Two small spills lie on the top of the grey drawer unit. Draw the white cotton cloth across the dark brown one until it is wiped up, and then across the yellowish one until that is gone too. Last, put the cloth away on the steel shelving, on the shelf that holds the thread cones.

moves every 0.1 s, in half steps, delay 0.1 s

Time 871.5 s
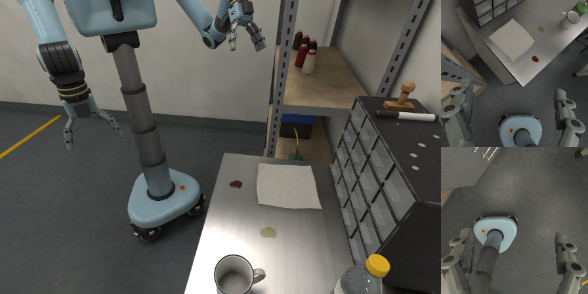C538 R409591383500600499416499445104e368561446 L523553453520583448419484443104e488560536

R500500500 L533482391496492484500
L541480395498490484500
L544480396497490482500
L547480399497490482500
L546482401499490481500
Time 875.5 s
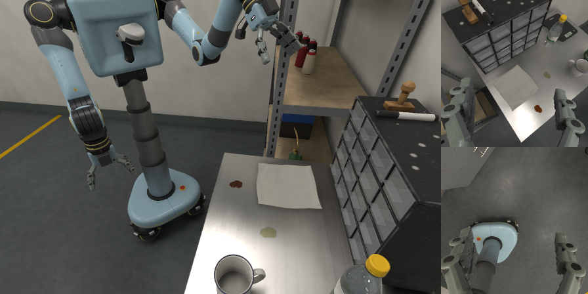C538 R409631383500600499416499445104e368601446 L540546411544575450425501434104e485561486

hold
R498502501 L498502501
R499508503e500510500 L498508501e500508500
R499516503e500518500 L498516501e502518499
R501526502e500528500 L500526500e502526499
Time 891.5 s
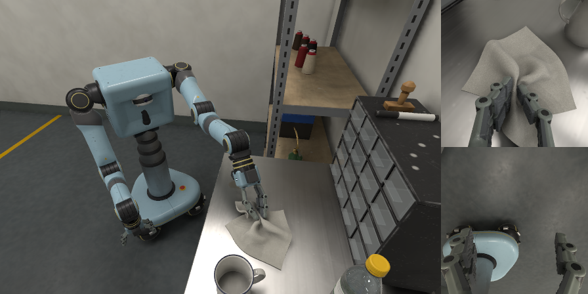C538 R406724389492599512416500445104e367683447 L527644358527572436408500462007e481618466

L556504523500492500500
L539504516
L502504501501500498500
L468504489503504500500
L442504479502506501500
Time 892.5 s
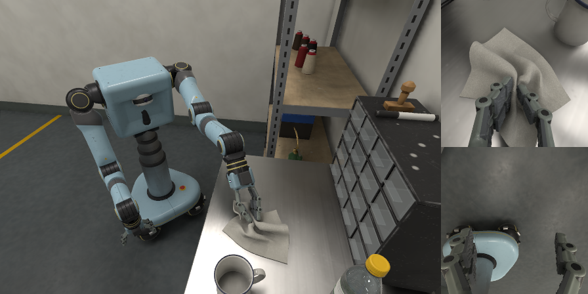C538 R406724389492599512416499445104e367683447 L516644353524572435406500466007e476617464

L496504499500502500500
L531504515502496501500
L558504524500494503500
L567504529500492500500
L571504530500492500500
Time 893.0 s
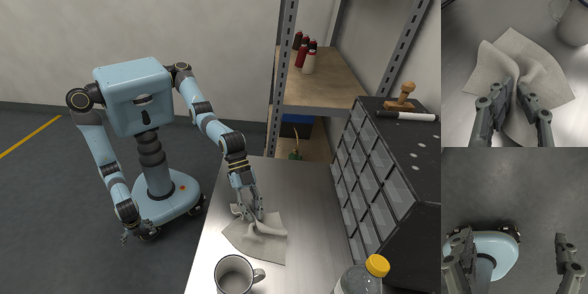C538 R406724389492599512416500445104e367683447 L523644356526572435407500463007e479618466

L567504529500492500500
L558504524500492500500
L542504519
L505504504
L470506489503504500500
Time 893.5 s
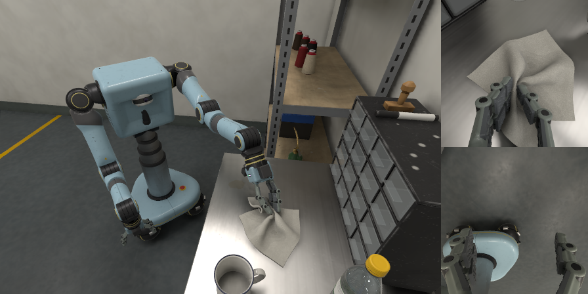C538 R406724389492599512416499445104e367683447 L534644361529571436409500459008e484618468

L442506476503508500500
L432504473502508501500
L430504472499508502500
L432504473499510502500
L441504478500508500500
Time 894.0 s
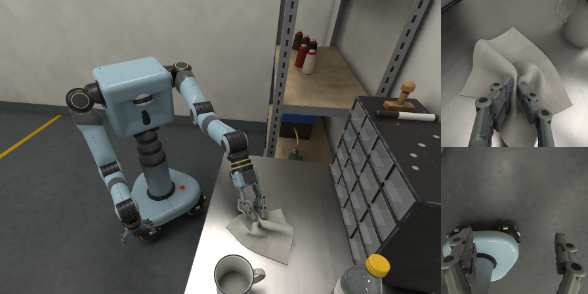C538 R406724389492599512416499445104e367683447 L519644354525572435406500465007e477618465

L457506483502506501500
L494506498502502501500
L531504512502498501500
L558504524500494500500
L567504529500492500500
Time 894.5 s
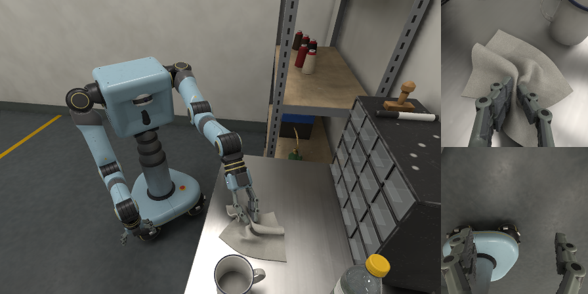C538 R406724389492599512416500445104e367683447 L519644354525572435406500465007e477617465

L570504531500492500500
L570504531500492500500
L567504534500492500500
L564504542502492501500
L557504560502496501500
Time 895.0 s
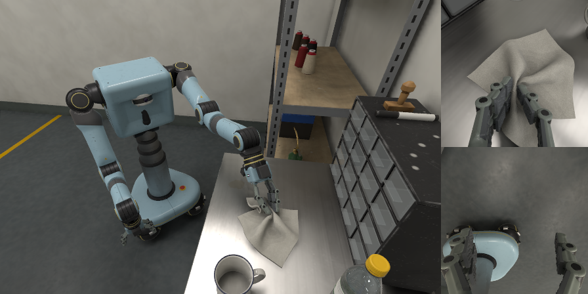C538 R406724389492599512416500445104e367683447 L536644363529572437409500458007e485620469

L550504577501502498500
L546504586501504498500
L544502585502504501500
L539502576
L532502562502502501500
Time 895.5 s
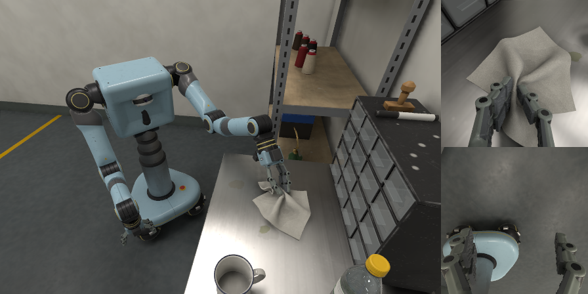C538 R406724389492599512416500445104e367683447 L548644383528572436408500460007e493638479

L519502536
L509502515
hold
hold
L489504478
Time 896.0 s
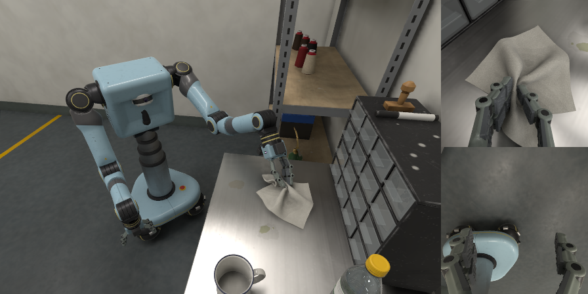C538 R406724389492599512416500445104e367683447 L550644387527572436408500461007e495640482

L478504454
L468504435500498500500
L466506428500496500500
L468504432500496500500
L470504439500496500500
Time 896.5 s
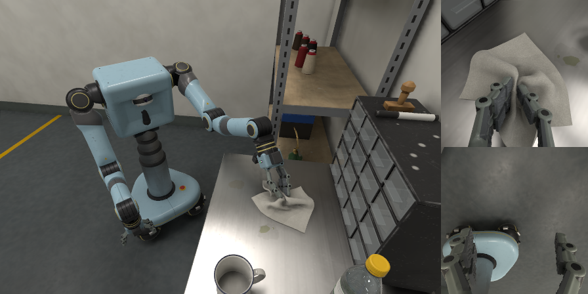C538 R406724389492599512416499445104e367683447 L544644372529572437409500459007e489629473

L470504445
L466504449
L457504457499502502500
L448504468499504502500
L442504473500506500500
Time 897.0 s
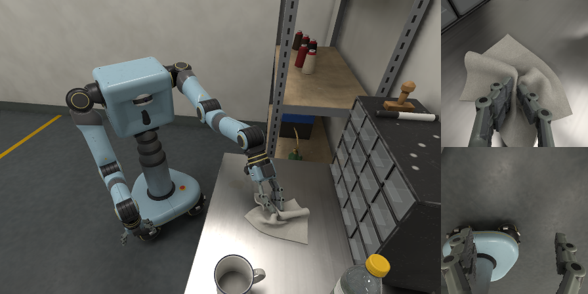C538 R406724389492599512416499445104e367683447 L534644361529572437409500459007e484617468

L441504475500506500500
L441504475499508502500
L447504477
L464504484500504500500
L485504493
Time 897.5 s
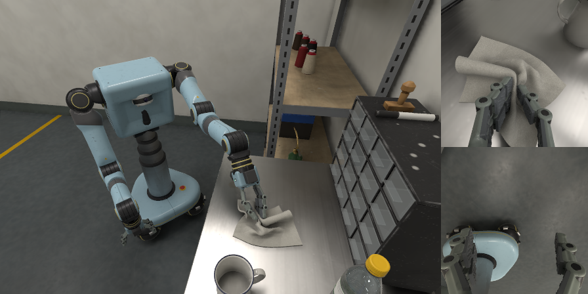C538 R406724389492599512416499445104e367683447 L521644355526572435407501463007e478617465

L515504507502500501500
L539504519500496503500
L555504524500494500500
L558504527500494500500
L557504526500494500500
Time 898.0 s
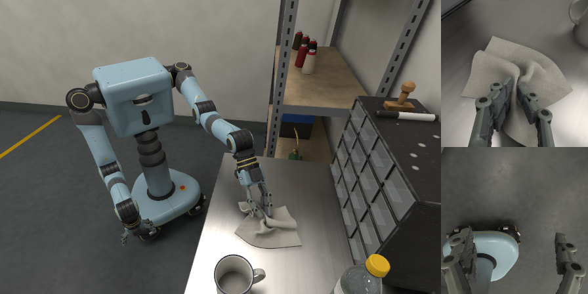C538 R406724389492599512416500445104e367683447 L530644359528572436408500460007e482617467

L549504522500494500500
L524504512
L496504499501500498500
L467504486503504500500
L450504480502506501500
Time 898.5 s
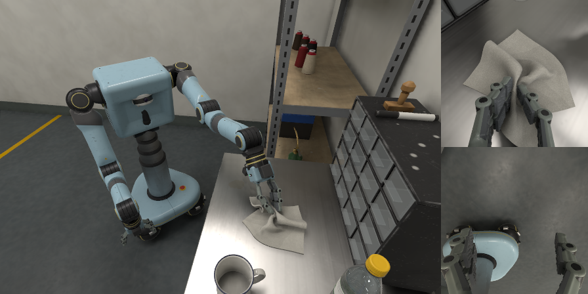C538 R406724389492599512416499445104e367683447 L533644360529572437409501459007e484617467

L442504476499506502500
L443504474500506500500
L448504478500506500500
L457504483502506501500
L491504498500502503500
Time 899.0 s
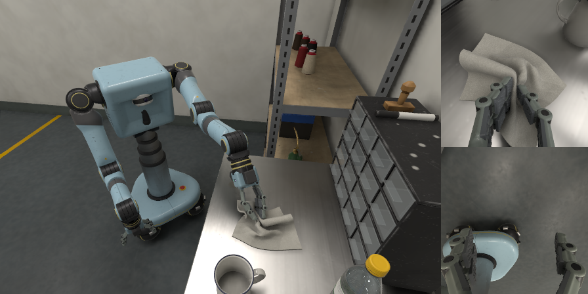C538 R406724389492599512416499445104e367683447 L521644355526572435407501464007e478617465

L525504510499498502500
L549504522500496500500
L557504526500494500500
L558504527500492500500
L558504527500494500500
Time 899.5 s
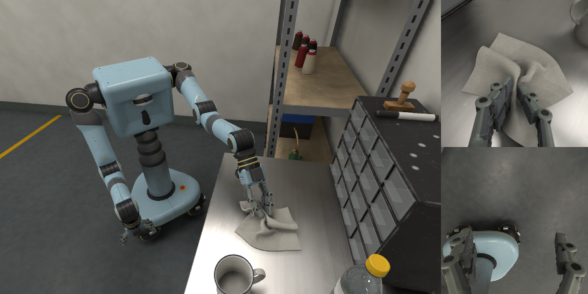C538 R406724389492599512416500445104e367683447 L531644359528572436408500460007e482618467

L557504531503494500500
L555504540
L553504556
L551504570500500500500
L552502579
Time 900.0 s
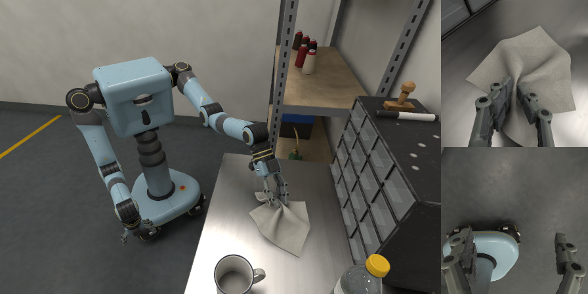C538 R406724389492599512416500445104e367683447 L544644371529572437409500458007e489627473

L552502579500502500500
L546502571
L536502558
L522502533
hold
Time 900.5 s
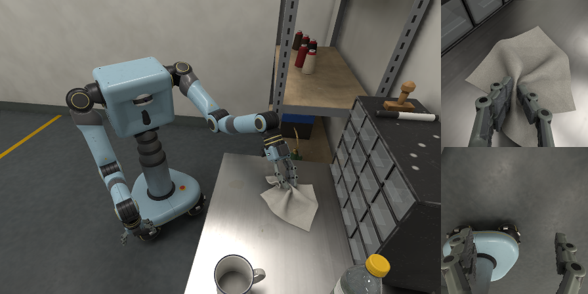C538 R406724389492599512416500445104e367683447 L554644386529572436409500459007e496637481

hold
hold
L484504482503502500500
L465506461504502501500
L447506444506504502500
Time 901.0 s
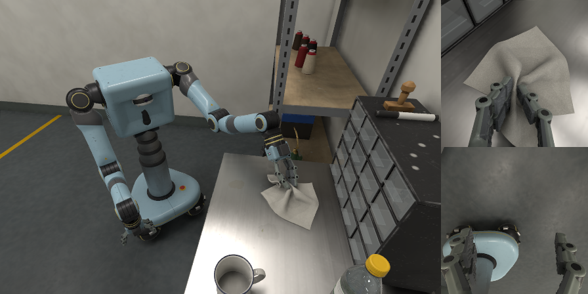C538 R406724389492599512416499445104e367683447 L551644383528573437408501460007e494635479

L444506439507504504500
L446506440509506505500
L449506445509506505500
L453506454506504505500
L455506461
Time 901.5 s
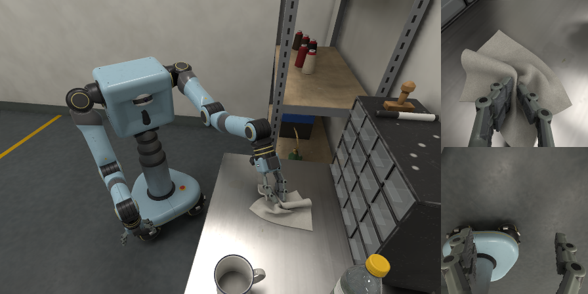C538 R406724389492599512416499445104e367683447 L538645369524578442407501463007e488619470

L456506469502502501500
L452506476502502501500
L450506480
L450506480
L448506478502502501500
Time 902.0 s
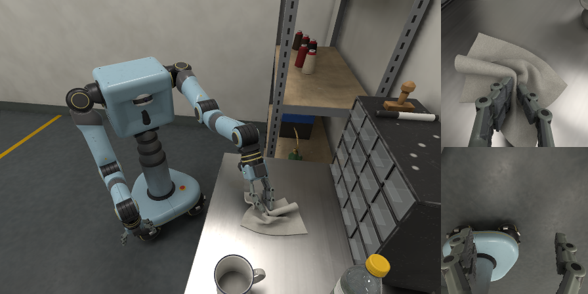C538 R406724389492599512416499445104e367683447 L527645362523578442407501464007e482617467

L450506480
L450506480
L457506483
L484506497
L515506513
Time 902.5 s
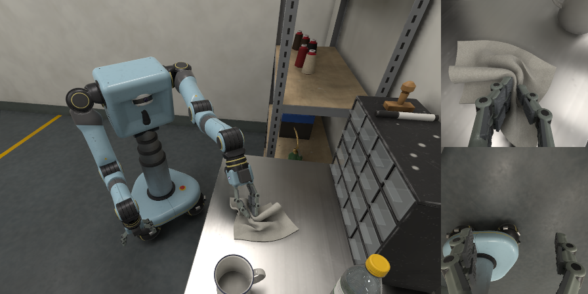C538 R406724389492599512416500445104e367683447 L517645358523578442407501464007e477616464

L539506522
L547504525
L547504528500500500500
L547504534
L550504549500498500500
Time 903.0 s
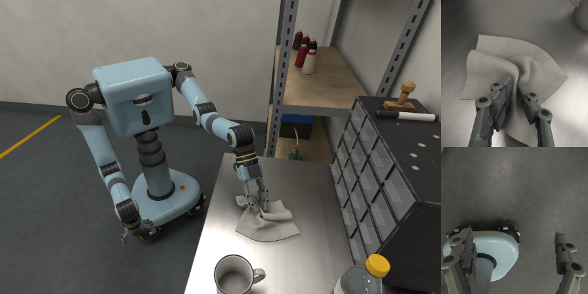C538 R406724389492599512416500445104e367683447 L527644365522578442407500464007e482621468

L553504564
L554504573501496498500
L556504577
L558504578502496501500
L558502578502496501500
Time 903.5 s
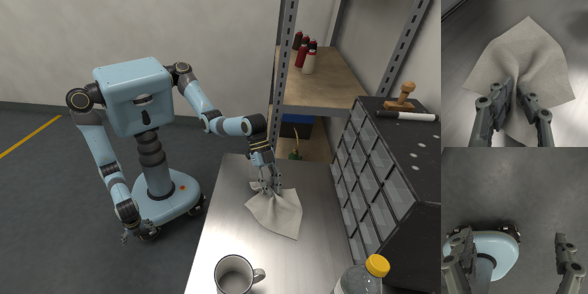C538 R406724389492599512416500445104e367683447 L541644382524578442408500462007e490635476

L552502569
L543502555503498500500
L525502533
L509502515
hold
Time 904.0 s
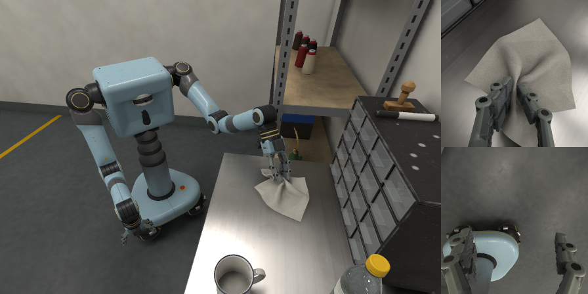C538 R406724389492599512416500445104e367683447 L549644394525578443408500460007e496640482

hold
L500476500
L499448504498500499500
L492424522494500501500
L485420544490500502500
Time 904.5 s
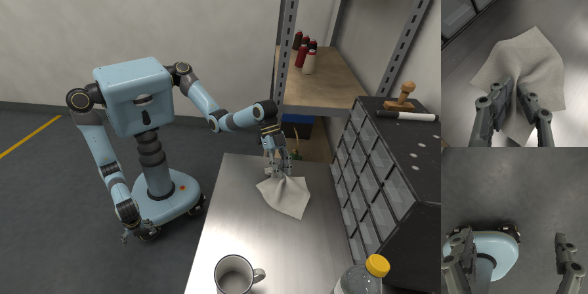C538 R406724389492599512416500445104e367683447 L549636395525578442408500460007e497637482

L477428563486500501500
L471440580483500502500
L465448587482500503500
L465450587482502503500
L468454580485502503500
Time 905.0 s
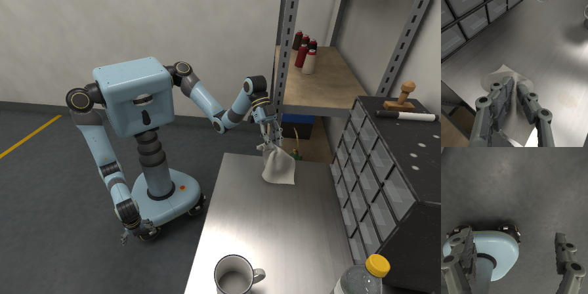C538 R406724389492599512416500445104e367683447 L542620415525568431409493460007e502646493

L473462568487500503500
L483478540
L493492515
hold
hold
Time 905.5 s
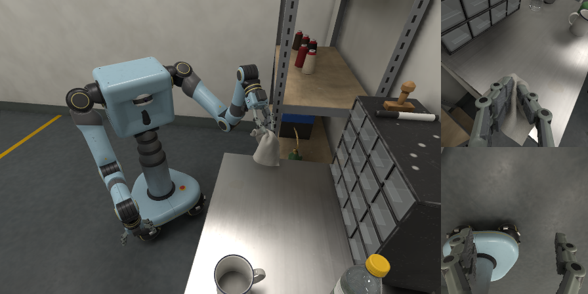C538 R406724389492599512416500445104e367683447 L538615424524565428409490460007e507648499

hold
hold
hold
L499498502
hold
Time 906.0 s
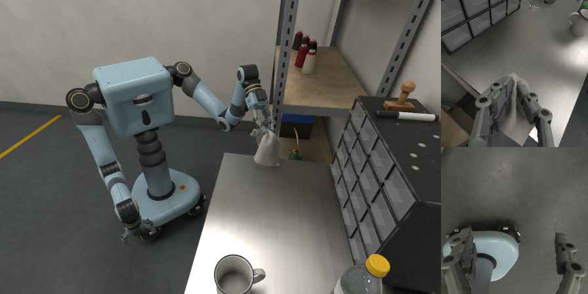C538 R406724389492599512416499445104e367683447 L538615424524565428409490460007e507648499

hold
hold
hold
hold
hold
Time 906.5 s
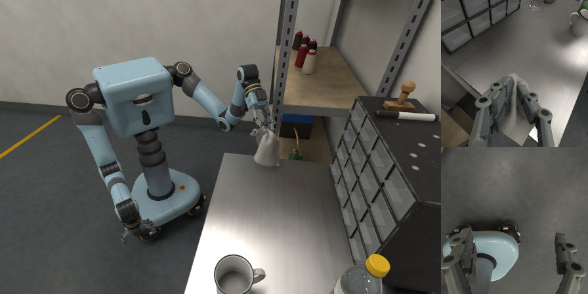C538 R406724389492599512416500445104e367683447 L538614424524565428409490460007e507648499

hold
hold
hold
hold
hold
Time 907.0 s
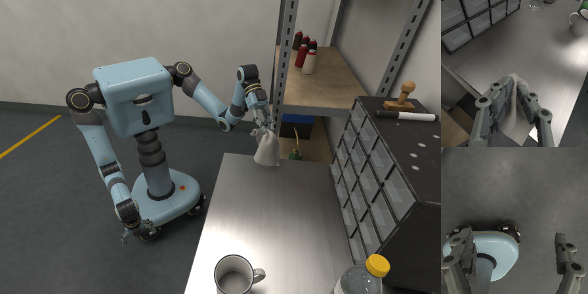C538 R406724389492599512416500445104e367683447 L538614424524565428409490460007e507648499

hold
hold
hold
hold
hold
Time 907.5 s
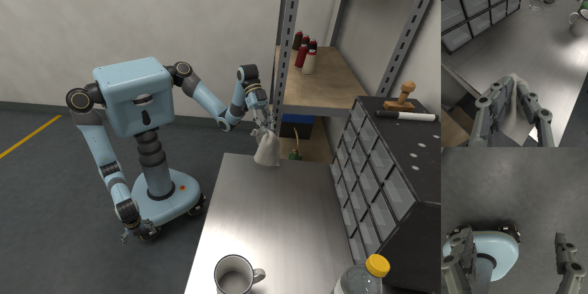C538 R406724389492599512416499445104e367683447 L538614424524565428409490460007e507648499

L491486524493500499500
L482470550487498500500
L474458577484498500500
L468452587486496499500
L463450593487494500500
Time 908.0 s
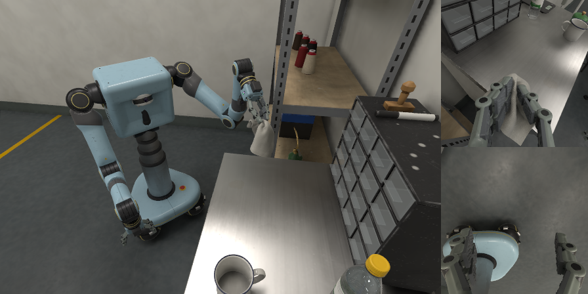C538 R406724389492599512416500445104e367683447 L534607438527557422410487459007e514648512

L463448596490494500500
L469448598493492499500
L477448600496488499500
L490446600498484499500
L506442600503480497500
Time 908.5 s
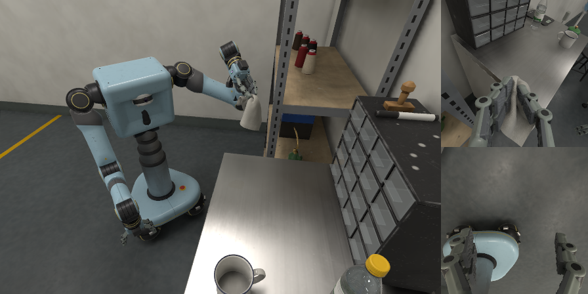C538 R406724389492599512416500445104e367683447 L527594463536551422414486451007e529633540

L520442599504478498500
L531442598504476498500
L545442594505476497500
L560444585505476497500
L578450569503476497500
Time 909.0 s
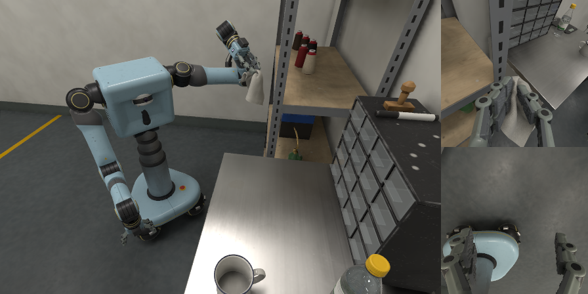C538 R406724389492599512416500445104e367683447 L536579487552553433425491434007e531613565

L593456557503476497500
L603464545501478496500
L608472532501480496500
L612478527498480496500
L614484521500478497500
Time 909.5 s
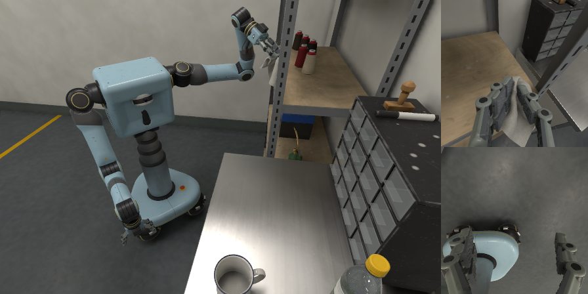C538 R406724389492599512416499445104e367683447 L563570498563553443437493423007e531611566

L616488520503478497500
L615494517504478498500
L615500517504476501500
L614508518507472504500
L607524515514470509500
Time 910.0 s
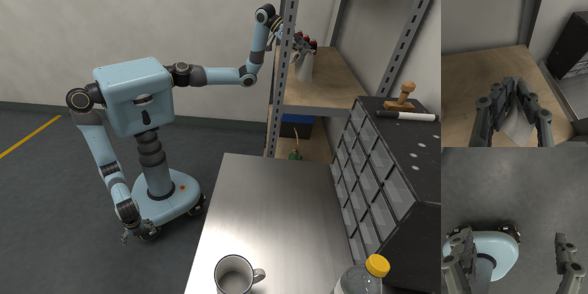C538 R406724389492599512416499445104e367683447 L593570503571556457452494412007e533612548

L592540513515472513500
L558556508514478514500
L523564506513486513500
L497568503510492510500
L485570503507496511500
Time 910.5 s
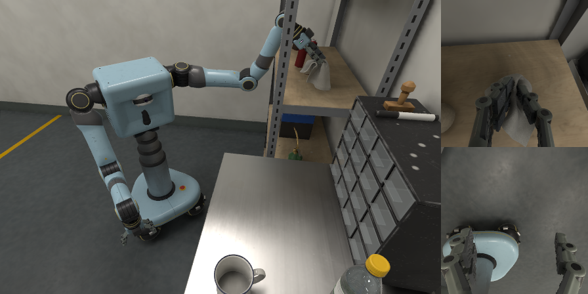C538 R406724389492599512416499445104e367683447 L606584505569568475466500406007e533614540

L482572503504498511500
L482570503503500513500
L485562503503500513500
L486552501502500510500
L492530501
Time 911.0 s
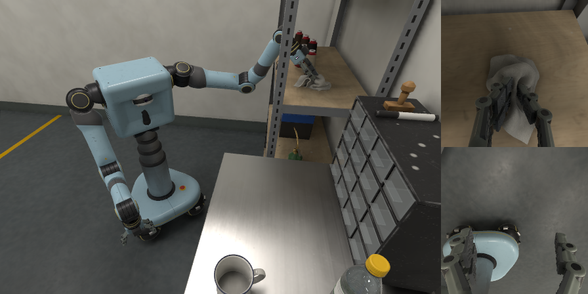C538 R406724389492599512416500445104e367683447 L602601506563575478467500405007e532622552

L496510502500500503500
hold
hold
L500500500500500500540
L500500500500500500540
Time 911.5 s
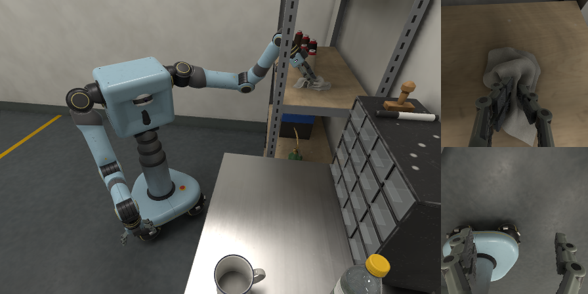C538 R406724389492599512416499445104e367683447 L601602506562575478467500406011e531622553

L500500500500500500540
L500500500500500500534
hold
hold
L496496502500500500510
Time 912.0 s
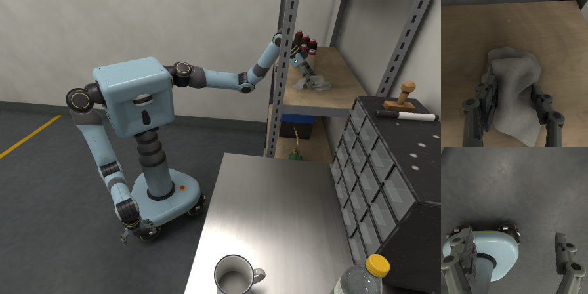C538 R406724389492599512416499445104e367683447 L601602506562575478467500406052e531622553

L489476504498502496500
L478452508495504491500
L462430508491508485500
L450420508491510482500
L433422502488512483500
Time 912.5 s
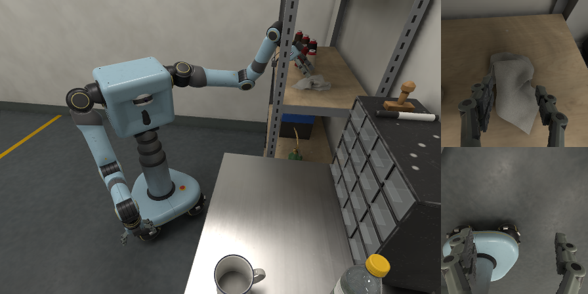C538 R406724389492599512416499445104e367683447 L594590507568568472463499407062e531618559

L420434497489512486500
L410452491490512490500
L402466484491512492500
L400478480491512495500
L401486482493510496500
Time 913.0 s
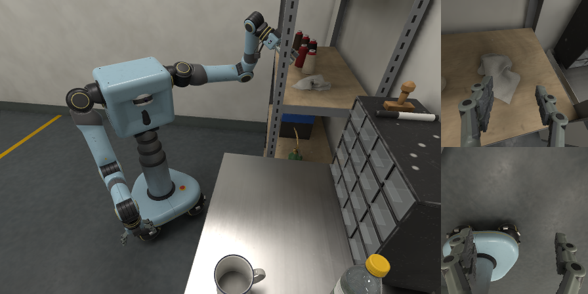C538 R406724389492599512416499445104e367683447 L571578505571558460454495411062e529611571

L417492484494508498500
L438496488493506499500
L465498492
L487500497499504502500
hold
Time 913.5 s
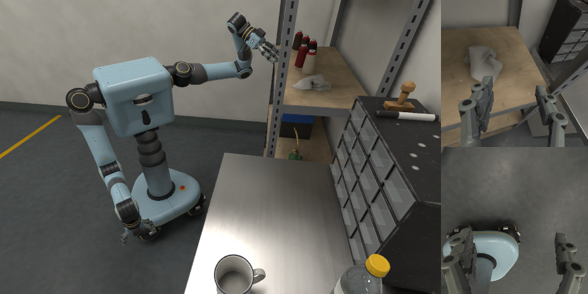C538 R406724389492599512416499445104e367683447 L558576502570555454450492414062e528609573

hold
L499498502
hold
hold
hold
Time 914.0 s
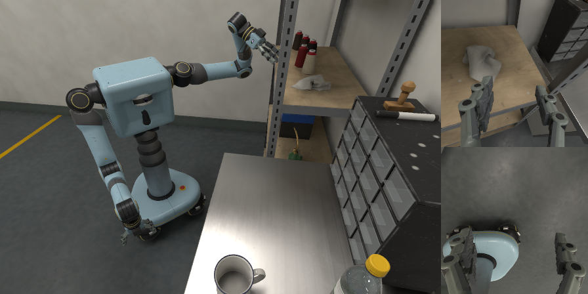C538 R406724389492599512416500445104e367683447 L558576502570555454450492414062e528609574

hold
hold
hold
hold
hold
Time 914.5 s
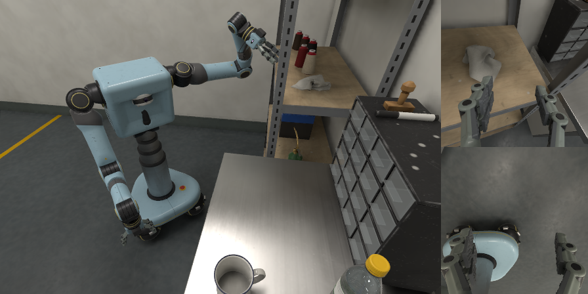C538 R406724389492599512416499445104e367683447 L558576502570555454450492414062e528609574

hold
hold
hold
